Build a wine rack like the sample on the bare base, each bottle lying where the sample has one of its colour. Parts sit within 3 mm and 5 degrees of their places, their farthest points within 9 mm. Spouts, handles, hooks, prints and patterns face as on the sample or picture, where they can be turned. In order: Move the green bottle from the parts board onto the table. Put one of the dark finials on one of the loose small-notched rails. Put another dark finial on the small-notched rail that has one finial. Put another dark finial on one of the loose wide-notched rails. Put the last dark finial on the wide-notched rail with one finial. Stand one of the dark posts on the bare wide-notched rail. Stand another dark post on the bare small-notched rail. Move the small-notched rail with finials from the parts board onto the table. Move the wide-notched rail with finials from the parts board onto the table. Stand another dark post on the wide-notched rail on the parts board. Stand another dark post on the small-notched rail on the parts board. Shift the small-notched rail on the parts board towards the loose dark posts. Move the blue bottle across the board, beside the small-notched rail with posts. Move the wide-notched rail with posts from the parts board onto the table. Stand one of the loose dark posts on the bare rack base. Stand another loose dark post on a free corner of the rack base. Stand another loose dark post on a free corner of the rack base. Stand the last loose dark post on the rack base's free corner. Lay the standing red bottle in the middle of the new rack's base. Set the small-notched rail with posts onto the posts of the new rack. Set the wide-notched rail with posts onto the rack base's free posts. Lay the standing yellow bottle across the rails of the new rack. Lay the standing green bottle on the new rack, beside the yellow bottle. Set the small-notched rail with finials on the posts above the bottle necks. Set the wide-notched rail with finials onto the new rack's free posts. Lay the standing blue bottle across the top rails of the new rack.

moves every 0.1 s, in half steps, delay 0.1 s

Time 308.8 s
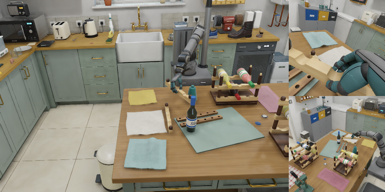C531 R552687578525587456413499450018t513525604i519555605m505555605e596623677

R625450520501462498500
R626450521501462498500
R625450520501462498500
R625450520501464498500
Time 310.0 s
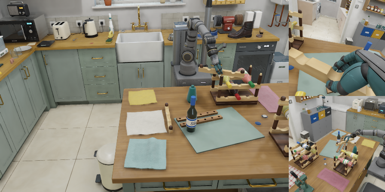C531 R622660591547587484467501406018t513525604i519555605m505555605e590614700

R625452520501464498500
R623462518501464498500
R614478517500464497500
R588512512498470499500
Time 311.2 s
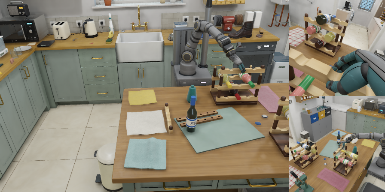C531 R652664596550587501501501400018t512524605i519555605m505555605e601617696

R497500500
R499504502
R499510502500502500500
hold
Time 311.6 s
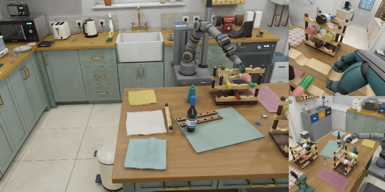C531 R652665596550587501501501400018t512524605i519555605m505555605e601617696

R498506499
R498506499
R498510499
R497508500
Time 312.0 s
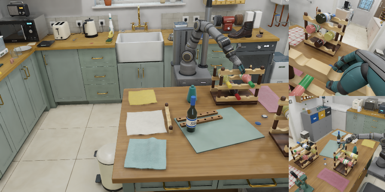C531 R652666596550587501500501400018t512524605i519555605m505555605e601617696

R497504500
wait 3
Rt502514496m500493498
R497500498
hold
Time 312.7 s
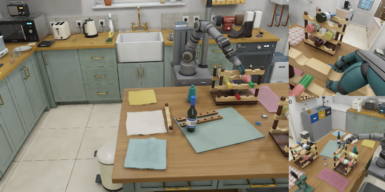C531 R652667596550587501500501400018t512524605i519555605m505555605e601617696

hold
hold
R497506500t502517494i499491497m500491496
R497514500499500502500t503527488i499486495m499486494
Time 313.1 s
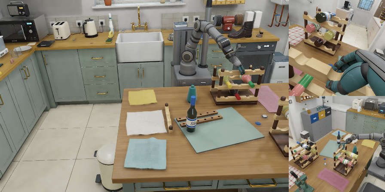C531 R652667596550587501500501400018t512524604i519555605m505555605e601617696

R497520500t504532485i498483494m499484493
R498522499500500503500t504532485m499483493
R498522499500500503500
hold
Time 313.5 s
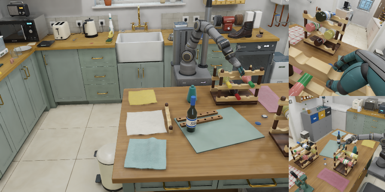C531 R652669596549587500500500400017t513525604i520555605m505555605e602617696

hold
hold
R500506500
R500502500t502525490i498487496m500487495
Rt500509498i500495499m500495499
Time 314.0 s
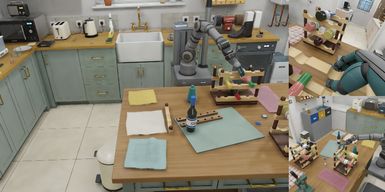C531 R652670596549587500500500400017t513525604i520555605m505555605e602617696

Rt500499500i500501500m499500500
Rt500499500i500501500m499501500
Rt500499500i500502500m500502500
R500500500t500499500i500502500m500502500
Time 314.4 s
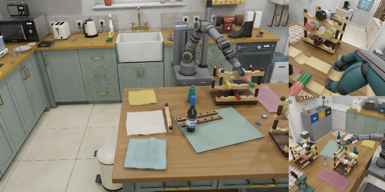C531 R652670596549587500500500400021t513523605i520557605m505557606e602617696

Rt500494500i500506500m500505500
Rt500493499m500505499
Rt500495500i500503500m500503499
Rt500498500
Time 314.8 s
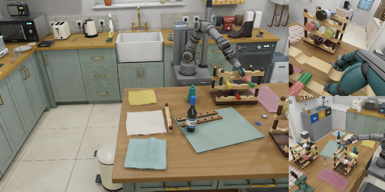C531 R652670596549587500500500400032t513517604i520562605m505562605e602617696

Ri500499500
Rt500501500
R496496499
R483474500
R470448500500502500500t500499500i500501500m500501500
R461418499500508500500
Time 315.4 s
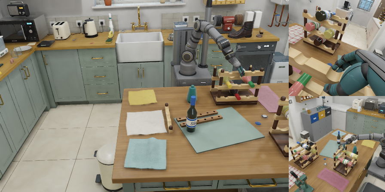C531 R651668596549587500500500400032t513517604i520561605m505562605e601617696

R455406497500516500500
R429426488500526500500
R399458475500534500500
R378484467500538500500
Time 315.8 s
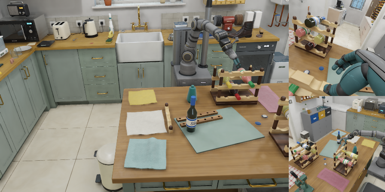C531 R639653594548587493486500401034t513516604i520562605m505563605e595615699

R369496466500538500500
R367500465500538500500e490498500
R367504465500540500500e501500496
R368508463500540500500e511504488
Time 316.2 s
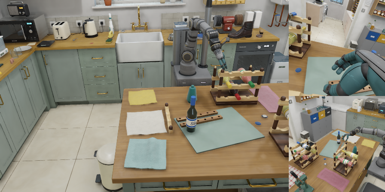C531 R616653588546587482464500407034t513516604i520562605m505563605e592614699

R368514463500540500500e516506482
R370522464500540500500e523508475
R372530465499542502500
R376540466499542502500
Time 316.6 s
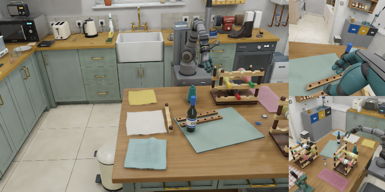C531 R596656582541587473445500417034t513516604i520562605m505563605e594615696

R379550466499542502500
R383560466500540500500
R388570470500540500500
R390576471500540500500
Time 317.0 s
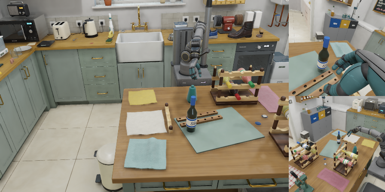C531 R573666574532587463424500435034t513516604i520562605m505563605e600619685

R394580472499540502500
R395582470499540502500
R397582471500540500500
R397582471500538500500
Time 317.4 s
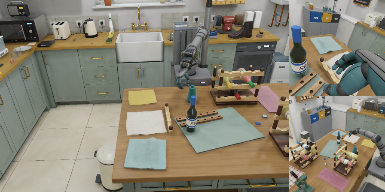C531 R557679570523587456412500453034t513516604i520562605m505563605e601625676

R397584471500538500500
R401588472499540502500
R409592475499540502500
R434606481499540502500
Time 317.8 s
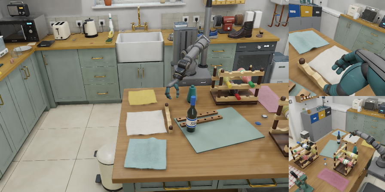C531 R539694564512587452403500475034t513516604i520562605m505563605e600637662

R462614487498538499500
R486606485498528499500
R496582482
R499550484499506502500
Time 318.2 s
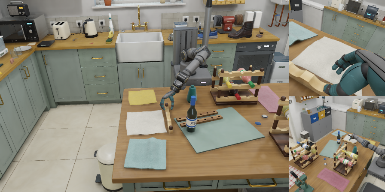C531 R532712561503587450400500495034t513516604i520562605m505563605e600653651

hold
hold
R500500500500500500500
hold
R498502499
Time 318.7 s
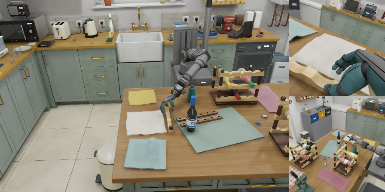C531 R532717559501587450400500497034t513516604i520562605m505563605e600659649

R502514491
R503530482
R503542475
R501542476
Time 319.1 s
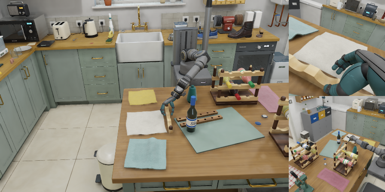C531 R532720558501587450400500497034t513516604i520562605m505563605e600661648

R500530483
hold
hold
Rt500503500i500497500m500498500
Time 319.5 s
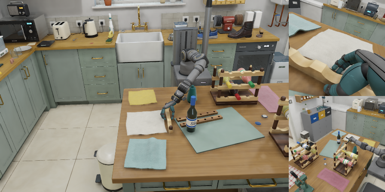C531 R532725555501587450400500497034t513516604i520562605m505563605e597667647

Rt500505500i500495500m500496500
Rt500505500
Rt500504500i500495500m500496500
Rt500504500i500495500m500496500
Rt500504500i500495500m500496500
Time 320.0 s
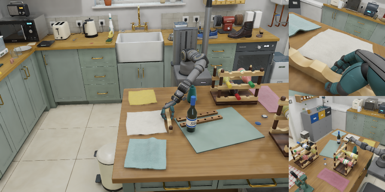C531 R533725555501587450400500497023t513521604i520556605m505558605e597667647

Rt500499500i501500500m500496500
Rm500496501
Rt500501499i500498499m501500500
Rt500508498i499495499m500499499
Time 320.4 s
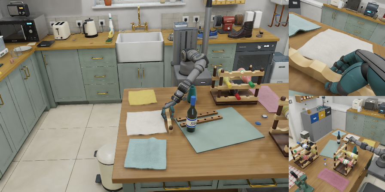C531 R532725555501587450400500497022t513520605i521555605m505555606e597666647

Rt501513497i499493499m500497498
Rt501514497m500496498
Rt501510498
Re494492501
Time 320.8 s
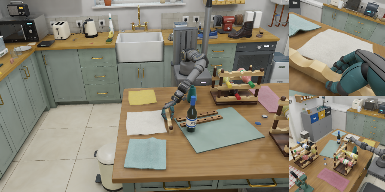C531 R533725555501587450400500497019t513523604i521554606m506555605e597667647

R497500500e483480500
Re473468503
Re468464504
Re466464505
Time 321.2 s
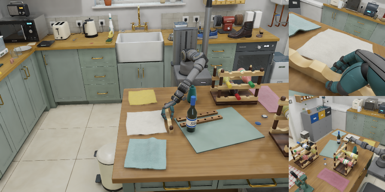C531 R532725555501587450400500497019t513523604i521554606m506555605e595664647

Re466470505
R501500498e466474505
R500500500501500498500e466478505
Rt501510498i499494498m499496499e464478506
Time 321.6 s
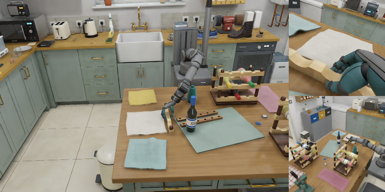C531 R532725555501587450400500497019t513523604i521554606m506555605e588657648

R500482503e470470510
R504456508500498500500e484456518
R515432531499490502500
R531426562500480500500
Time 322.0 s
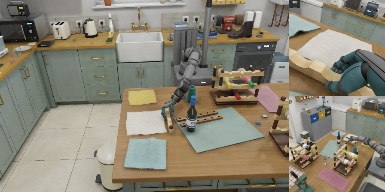C531 R533721556502587450400500496019t513523605i521554605m505555605e585649651

R544428589500472500500t502512497
R550430604501468498500t502513496i498493498m500495498
R552432608501468498500t502514496i498492498
R552434608501466498500
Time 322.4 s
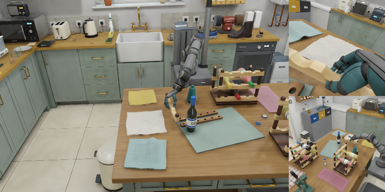C531 R539710568509587451402500482019t513523605i520554605m505555605e589634662

R553434606500466500500
R553434606500466500500i499491497
R553434606503468500500
R552436608503468500500
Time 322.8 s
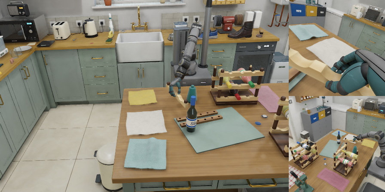C531 R549698587518586453407500463018t513523604i520554606m505555605e589618683

R553434606503468500500
R553434606501466498500e433498669
R560434601501466498500e434520665
R566436596500464500500
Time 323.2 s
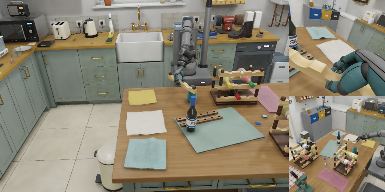C531 R558686606527587458416500446018t513523604i520554605m505555605e578613711

R579438588502464501500
R589442578503462500500
R601446565503462500500
R611452552501462498500e444544546
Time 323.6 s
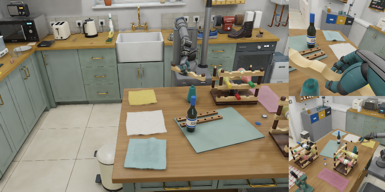C531 R571675622535587465429499429018t513523604i520554605m505555605e567621736

R619458538501462498500e454528516
R625464525501462498500e464510491
R630468516504464498500e479494472
R633470511504464498500e488484459
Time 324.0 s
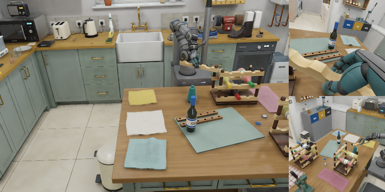C531 R592668631542587473447499415018t513523604i520554605m505555605e559626741

R635470509501466498500e497478450
R636472508501464498500
R636472508501466498500
R634472507501464498500
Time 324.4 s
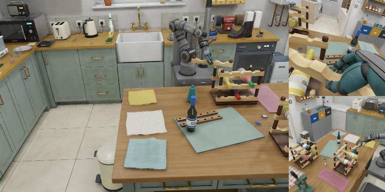C531 R615663633546587483466500406018t513523604i520554605m505555605e558623733

R634474507501466498500
R633476508501466498500
R617492506501468498500
R594520504500472497500
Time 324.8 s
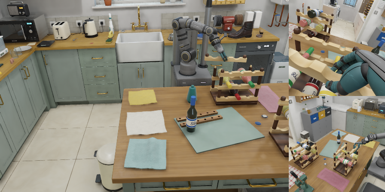C531 R638659636549587494486501401018t513523604i520554605m505555605e564617723

R560542502500480497500
R530554500500488497500
R511544498
hold
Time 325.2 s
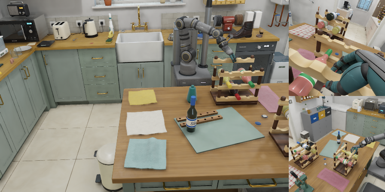C531 R651664637550587500499501400018t513523604i520554605m505555605e570615717

Rt501509498i499494498m500497499
hold
hold
hold
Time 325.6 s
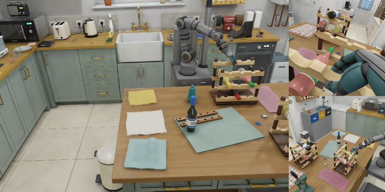C531 R652667637550587501500501400019t513523605i520554605m505555605e570615717

R498500499
R498506499503500502500
R500510497
R498508496503502502500
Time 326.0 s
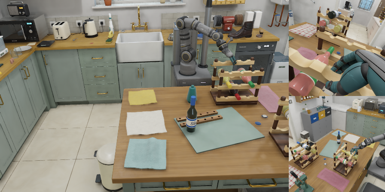C531 R652668637550587501500501400019t513523605i520554605m505555605e571615717

R498506496
R498506499
R498510499
R498508499
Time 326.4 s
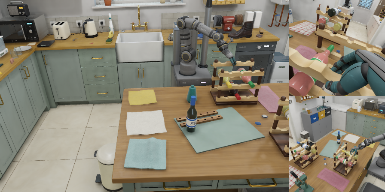C531 R652669637549587502499503400019t513523605i520554605m505555605e572614716

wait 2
R498500499
Rt502511497m499496499
Rt502516495i499491497m499494497
R498506499t503526490i498486495m499489495
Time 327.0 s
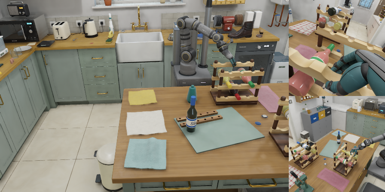C531 R652670637549587502499502400019t513523605i520554605m505555605e572614716

R498514499t504532485i497482493m500486493
R498522499t504532485m500486494
R498522499t504532485i497481493m500485494
R498516499
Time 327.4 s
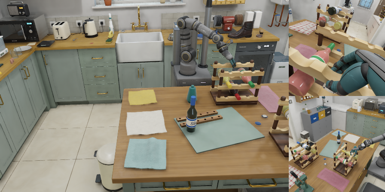C531 R652673637549587502499502400017t513525604i520554605m505554604e573614716

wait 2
R500510497
hold
Rt502525490i498486495m498488495
R500506497t500509498i499495499m499496499
R500504497t500499500i500501500m500501500e496500492
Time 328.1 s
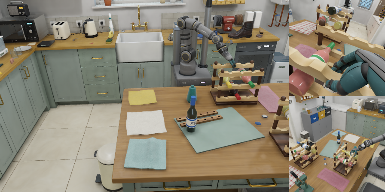C531 R652673637549587501499502400017t514524604i520554605m506554605e573614716

Rt500499500
Rt500499500i500502500m501502500
R498498499t500499500i500502500m501502500
R496494499t500495500i500506500m500506500
